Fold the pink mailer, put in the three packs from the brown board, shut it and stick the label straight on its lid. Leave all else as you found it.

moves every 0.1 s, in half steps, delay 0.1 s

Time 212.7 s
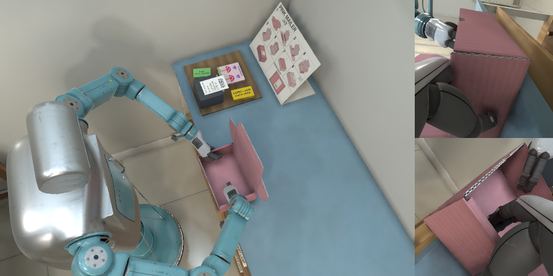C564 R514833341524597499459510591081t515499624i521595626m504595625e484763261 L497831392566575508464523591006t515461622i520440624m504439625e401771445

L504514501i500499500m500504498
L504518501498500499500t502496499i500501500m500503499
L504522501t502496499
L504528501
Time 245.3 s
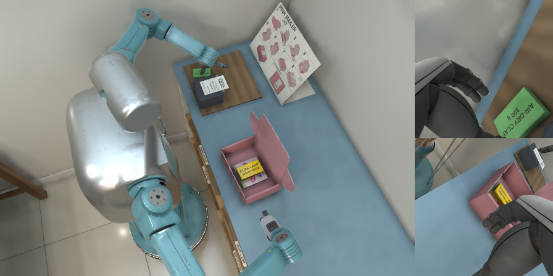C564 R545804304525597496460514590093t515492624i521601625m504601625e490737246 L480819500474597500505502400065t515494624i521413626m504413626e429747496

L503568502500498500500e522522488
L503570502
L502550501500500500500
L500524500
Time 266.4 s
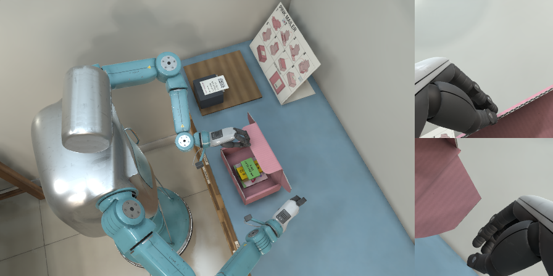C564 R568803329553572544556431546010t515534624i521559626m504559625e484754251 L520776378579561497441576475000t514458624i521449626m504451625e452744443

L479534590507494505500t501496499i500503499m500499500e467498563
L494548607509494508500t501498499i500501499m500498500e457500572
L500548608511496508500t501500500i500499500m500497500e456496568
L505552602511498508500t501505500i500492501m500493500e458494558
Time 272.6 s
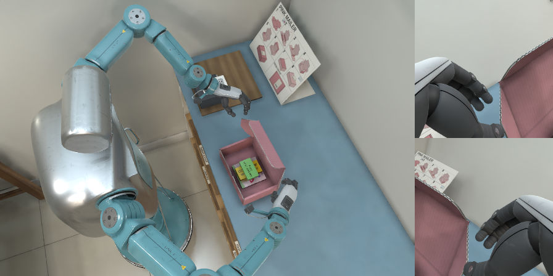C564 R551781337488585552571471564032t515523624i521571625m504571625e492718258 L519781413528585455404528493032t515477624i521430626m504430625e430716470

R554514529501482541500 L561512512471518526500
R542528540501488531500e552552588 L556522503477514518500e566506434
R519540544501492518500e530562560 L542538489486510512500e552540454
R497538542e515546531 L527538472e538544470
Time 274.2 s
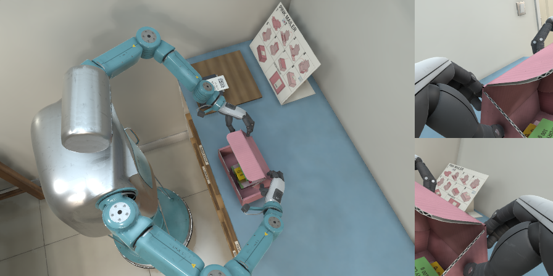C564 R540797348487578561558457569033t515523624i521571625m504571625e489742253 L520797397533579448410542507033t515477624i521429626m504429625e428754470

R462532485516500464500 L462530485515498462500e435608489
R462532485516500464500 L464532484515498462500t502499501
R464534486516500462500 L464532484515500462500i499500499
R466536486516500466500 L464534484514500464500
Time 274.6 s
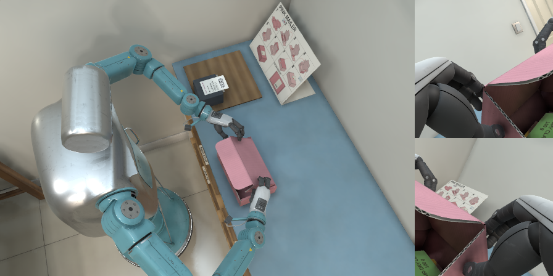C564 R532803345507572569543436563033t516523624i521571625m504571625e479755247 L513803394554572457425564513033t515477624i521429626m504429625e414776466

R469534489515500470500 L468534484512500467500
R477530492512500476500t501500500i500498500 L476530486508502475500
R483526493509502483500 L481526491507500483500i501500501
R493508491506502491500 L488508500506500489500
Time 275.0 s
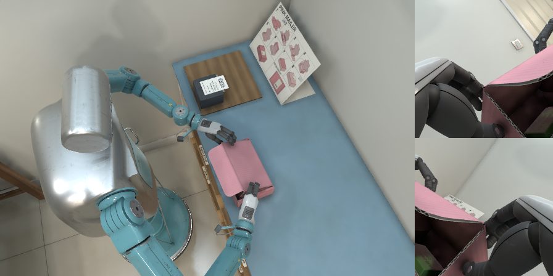C564 R527809343521563575529423557033t516523624i521571625m504571625e474762246 L507809392568562462440577519032t515477625i520429625m504429625e400792454

R504484487503500496500t501500501 L492486509
R520472479 L498472526t502500499
R530474468i499498500 L497474542t500500499
R525484472t499500500 L496484536
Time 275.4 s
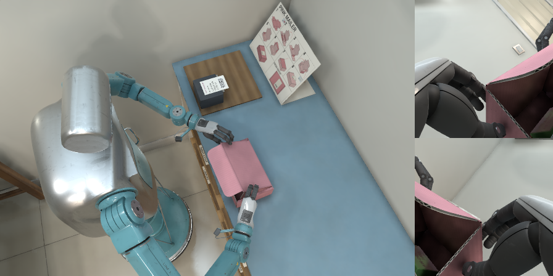C564 R529806339523561576526421555033t516523625i521571625m504571625e474758244 L506805396570561463442579520032t517476625i521429626m504429625e397789458

Ri499500500 Lt498501500
R503500496i500501500 L501498504
hold
R500500500i501501500
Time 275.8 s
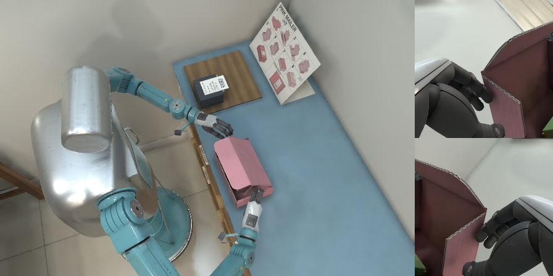C564 R532804336523561576526421555033t516523625i520570625m504571625e474757244 L506804400570561463442579520033t515477624i521429626m504429625e397788460

hold
R506486503500502498500 L505504505499500504500t500503500i500497499m501497500
R523448506503504494500 L521516522497504518500
R532412516506506491500t500499500i500501500m500501500 L536526537497508530500t500503500i500497500m500497500
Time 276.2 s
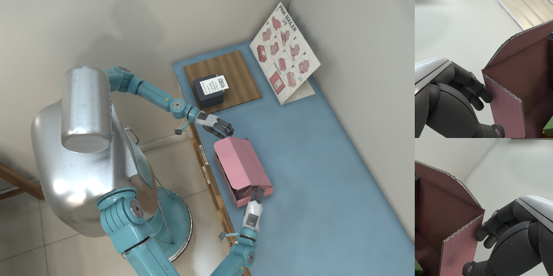C564 R534799337525560576526420554033t516523625i521571625m504571625e474756243 L507805401566564462438576520036t515479624i521427625m504427625e400785462

R518398536510504491500 L538526541502508535500t500504500i500496500m500496500
R495404552511500494500 L533524534506508536500m500496500
R466420569514496500500 L533526532510506534500t500505500i500495500m500495500
R444440582515496507500i500501500m500501500 L540530529514502535500t500503500i500497500m500497500
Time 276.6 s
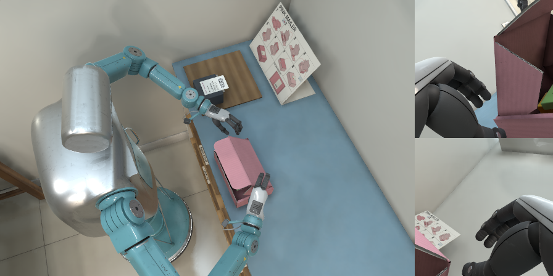C564 R533779348528553580523415548035t515522625i521572625m504572625e475754243 L514812408546580461423558526045t515483624i522423625m504423625e416766471

R432458588518502511500 L548536526521498534500t500506500i500494500m500495500
R431470586520508515500t500499500 L547536522524496528500t500503500i500498500m500497500
R437488571517510519500 L535530512523496522500t500507500i500494500m500494500
R444500555513512520500 L520522501521496520500
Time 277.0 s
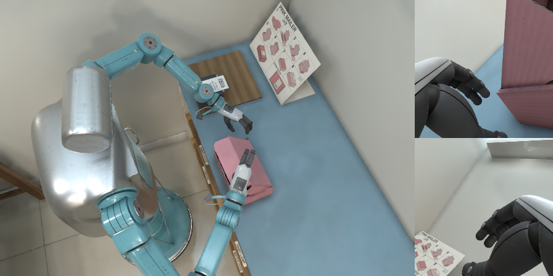C564 R519773366525545586535413536036t515522625i521573625m504573625e467777252 L523820413529592474412536531054t515488624i522418625m504418625e435748466

R449508550512514522500t500499500i500501500m500501500 L515520492519496517500
R442526555509514530500e369620628 L518518463512498510500
R435542562506514536500e364586631 L522516431
R452532543504510527500e406546590 L516510442
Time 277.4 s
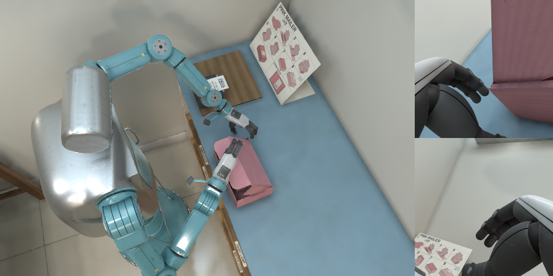C564 R507778377525545586555421526038t515521625i521573625m504573625e440803278 L527824406522596483409526533061t515492624i522415625m504415625e446741454

R481512517e464514534
Re495502505 L503500496
L500500498
hold
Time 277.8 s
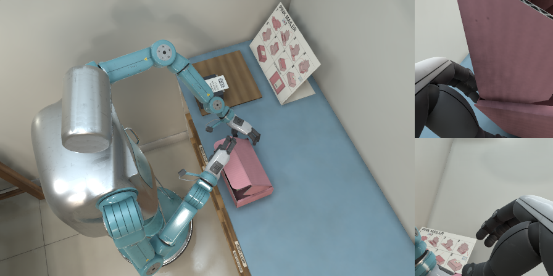C564 R504780379524546586560423524038t515521625i521573625m504574625e435804282 L528824403522596483409526533062t515492624i522415625m504415625e448741452

hold
hold
R500504502 L496500499
R498510502 L494500499
R496520499 L494498499e502490498
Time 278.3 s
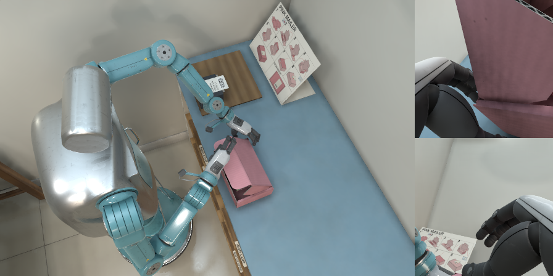C564 R504780380524546586560423524038t515521625i521573625m504574625e435804282 L527824403522596483409526533062t515492624i522415625m504415625e448741453

R494526497 L494498497e502490498
R488536496 L494500497
R483546495
R488550496t499498500
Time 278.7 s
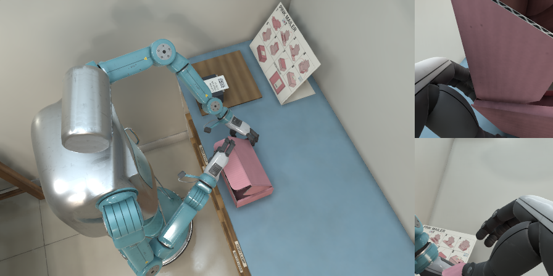C564 R502787379524545586560423524037t516522625i521573625m504574625e433803277 L526824403522596483409526533062t515492624i522415625m504415625e448740453

R498550500
R508550503
R513548506t498497500
R517546507t498497499
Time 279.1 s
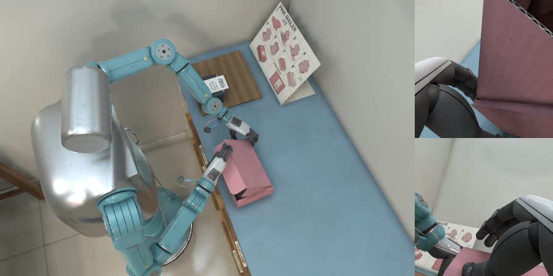C564 R502797379524545586560423524037t516522625i521573625m504574625e437801273 L526824403522596483409526533062t515492624i521414625m504415625e448740453

R517546507
R506548503 Li500501500
R492548497t496497500i500501500m500501500
R487536494
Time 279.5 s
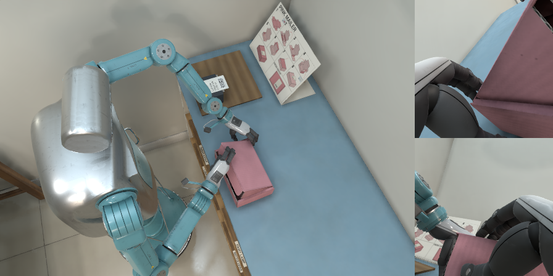C564 R504806380524545586560423524040t517519624i521573625m504574625e441800271 L526824403522596483409526533062t515492624i521414625m504415625e448740452

R487524496t496495500i500504500m500503500
R487516496t499497500i500504500m500502499 Li500502500
R487512496t501497501i500504500m500501499
R488510496t502497501i500505500m500502499
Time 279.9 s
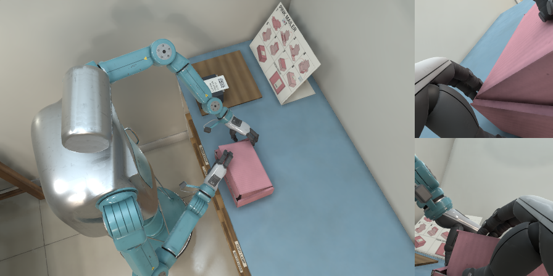C564 R501811378524545586559423524048t514516624i521578626m504581626e440800270 L526824403522596483409526533062t515492624i521415625m504415625e448740453

R488514496t502495501i500503500
R487522496t501490500i500504500m500502499 Li500499500
R486530498t500491500i499501500m500498499
R488534498t500495500i499504500m500500499
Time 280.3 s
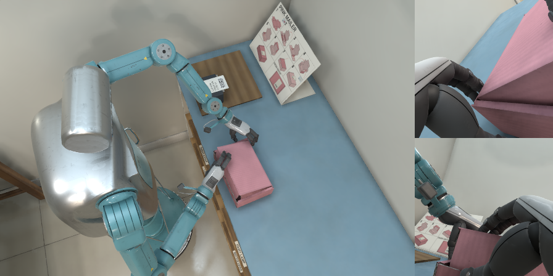C564 R499814377524545586559423524059t515511625i522583626m504587625e439799269 L526824403522596483409526533062t515492624i521415625m504415625e448740453

R488540496m500498500
R492542497i500502500m500497500
R496538499m500495500
R498524500i500499500
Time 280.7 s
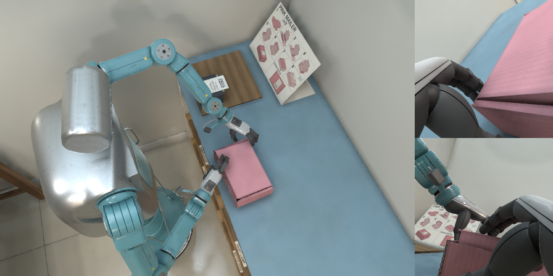C564 R497822377524545586559423524065t515508625i521586626m504589625e441799269 L526824403522596483409526533062t515492624i521415625m504415625e448740453

Rm500494500
Rm500494500
Rm500493500
Rm500493500 E502500
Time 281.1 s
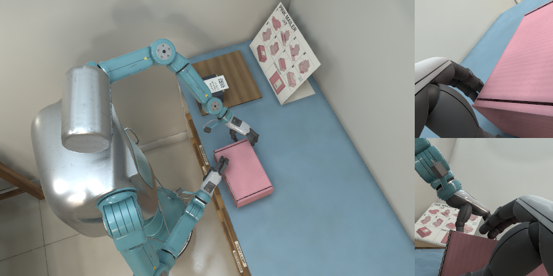C564 R497824377524545586559423524064t515508625i521585626m504588625e441799270 L526824403522596483409526533062t515492624i521415625m504415625e448740453

Rm500493500 E519498
E548495
R498502502 E581491
Rm499494499 E606489
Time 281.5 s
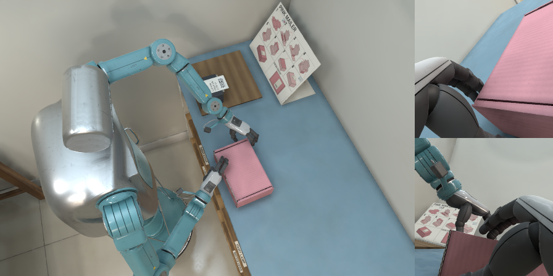C564 R497824377524545586559423524063t515508625i521585626m504586626e441799270 L526824403522596483409526533062t515492624i521415625m504415625e448740453

E614488
E603489
R500502500 E574492
Rm500494499
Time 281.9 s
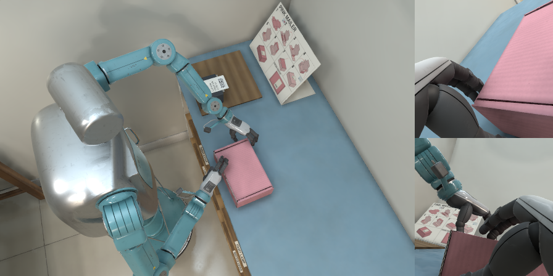C564 R497824377524545586559423524063t515508625i521585626m504585625e441799270 L526824403522596483409526533062t515492624i521415625m504415625e448740453

hold
hold
hold
hold
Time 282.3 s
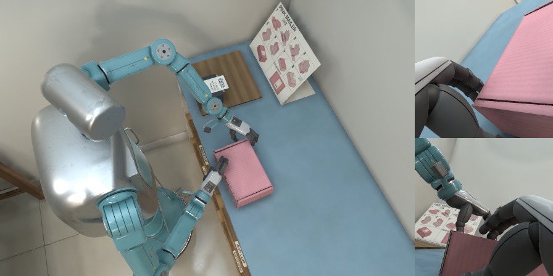C564 R497824377524545586559423524062t515508625i521585626m504585625e441799270 L526824403522596483409526533062t515492624i521415625m504415625e448740453

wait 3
Le494516508
Le488522513
Rm500495499 Le487526512
Le487526512
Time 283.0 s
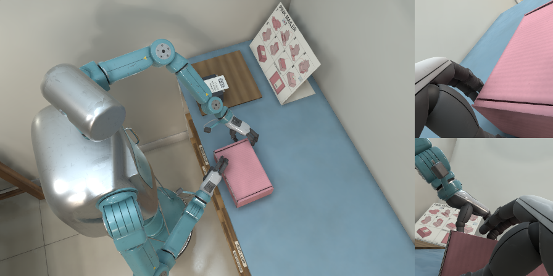C564 R497824377524545586559423524062t515508625i521585626m504585625e441799270 L526824403522596483409526533062t515492624i521415625m504415625e446743455

Le488528511
Le485532510
Le482534510
Le481538509
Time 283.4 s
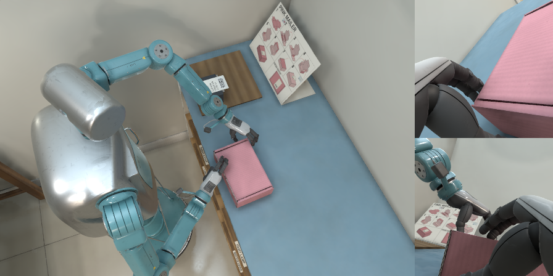C564 R497824377524545586559423524062t515508625i521585626m504585625e441799270 L526824403522596483409526533062t515492624i521415625m504415625e443749457

Le480542507
Le477546504
Le476552500
Le475556496
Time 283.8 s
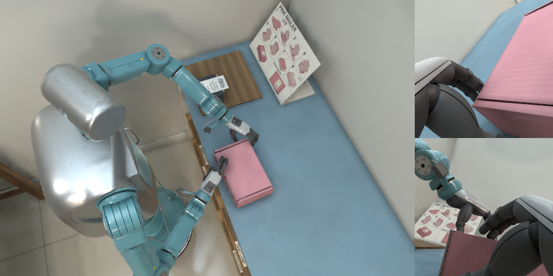C564 R497824377524545586559423524062t515508625i521585626m504585625e441799270 L526824403522596483409526533062t515492624i521415625m504415625e438759458

Le474558491
Le474556486
hold
hold
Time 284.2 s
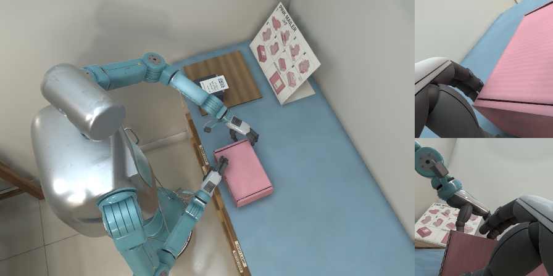C564 R497824377524545586559423524063t515508625i521585626m504585625e441799270 L526824403521596483409526533062t515492624i521415625m504415625e433769456

hold
hold
R489480496 L509478513
R481456490m499495500 L515450526
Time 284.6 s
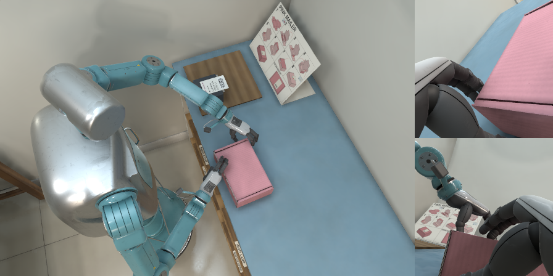C564 R496823377524546586560423524061t515508625i521585626m504582625e440799269 L526822404522596483409526533062t515492624i521415625m504415625e433768456

R478434482m500501501 L508416530
R480426472m500504501 L495402531501500501500t500499500i500501500
R485418459 L489414542501498504500
R490418453m500503500 L487444557502492509500t500497500i500503500m500503500
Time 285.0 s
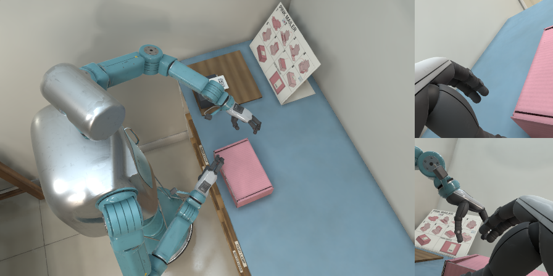C564 R492808371524546586560424524062t515508625i521585626m504584625e432795262 L526804411521596484409525532062t515492624i521415625m504415625e432758464

R493446468 L489482582506482519500t501495500i500503500m500502500
R498480489 L491508604508472527500t501484499i500510500m500505500
L489516614509468532500t500496500i500504500
L482512612508468530500t500494500i500505500
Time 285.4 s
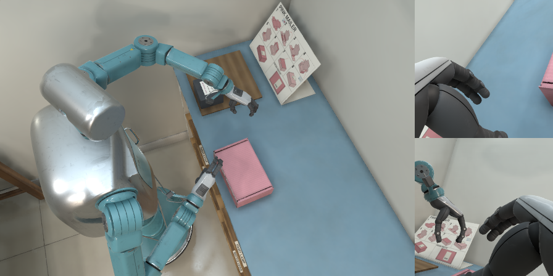C564 R491801366524546586560424524063t515508625i521585626m504585625e429793258 L523804432506599491402507516045t516481624i521422625m504419625e430752468

L475510610508468530500t501483497i500513498m500509499
L469506610507466529500t500497500i500505500m500504500
R500500500 L464502610504466529500t500499500m500505500
L458500609502464530500t499501500i500500501m500501500e491474514
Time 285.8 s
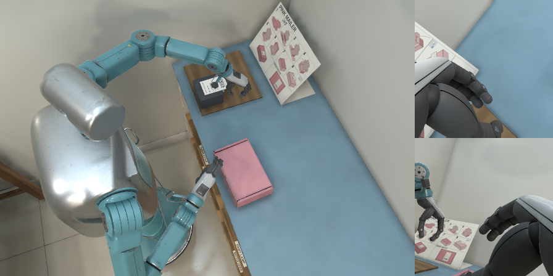C564 R491801366524546586560423524063t515508625i521585626m504585625e429793258 L516805456486599494401486491034t516476624i521429625m504425625e428748471

L452496606501464528500t501485497i499510498m500505499
L452492596501466526500t500499500i500503500m500504500
L468494560500480516500t500503501m500504500
L489498521502492506500t500496500i500504500m500503500
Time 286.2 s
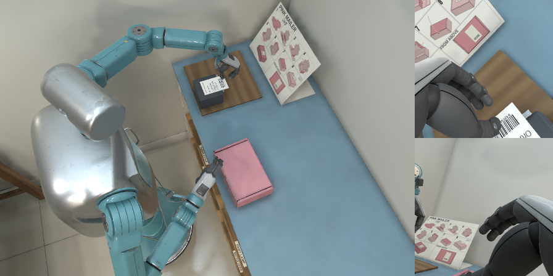C564 R491801366524546586560423524063t515508625i521585626m504585625e429793258 L507804475471595489410469470026t516472623i521433625m504429625e426745474

L499500501t500504501i500498500m500501500
hold
hold
Li500498501
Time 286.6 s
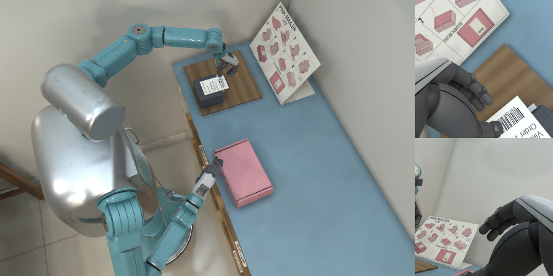C564 R491801366524546586560423524063t515508625i521585626m504585625e429793258 L506804475471595490410469469028t515475624i521431625m504431625e426744474

hold
L500502500
hold
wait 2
L501518501
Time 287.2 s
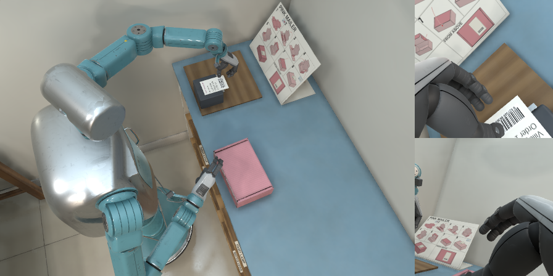C564 R491801366524546586560423524063t515508625i521585626m504585625e429793258 L506804475471595490410469469030t515476624i521431626m504431625e426745474

L503538503
L501552501
L499554501t500499500i500501499m500501500
L493540498t500496499i500504499m500501500
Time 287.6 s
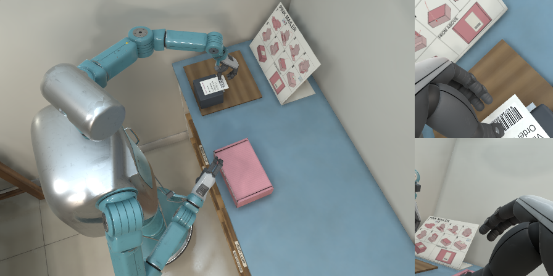C564 R491801366524546586560423524063t515508625i521585626m504585625e429793258 L506812475471595490410469469030t515476624i521431626m504431625e427749472

L489522496t500498500i500503500
L490508495i500500501m500499500
L492502497t500495499i500502499m500501500
R500500500 Lt500497501i500504500m500504501
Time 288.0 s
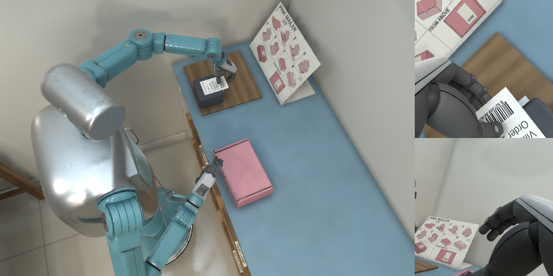C564 R491801366524546586560423524063t515508625i521585626m504585625e429793258 L505816474471595490410469469026t515473624i521433626m504431625e425750473

L497500500i500505500
L499498501t499497500m500504500
L499498501t499495500i500505500m500506500
L497496500t499500500i500506500
